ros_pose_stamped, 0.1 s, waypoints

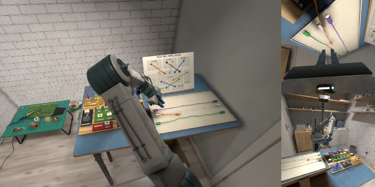R 516 -163 928, -15 -59 -80, 83 -51 22, 17. Base. Head -16 43. Camera 3 127 1550, 71 -20 -68, -28 -96 0
pose: {position: {x: 0.5156, y: -0.1625, z: 0.9283}, orientation: {x: 0.843, y: 0.434, z: -0.213, w: 0.238}}
gripper: {position: 0.0169}
base: {forward: 0.0000, left: 0.0000, turn_left: 0.000}
head: {pan: -0.281, tilt: 0.747}

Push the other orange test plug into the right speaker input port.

pose: {position: {x: 0.5115, y: -0.1914, z: 0.9173}, orientation: {x: 0.796, y: 0.477, z: -0.268, w: 0.258}}
base: {forward: 0.0000, left: 0.0000, turn_left: -0.001}
head: {pan: -0.277, tilt: 0.748}
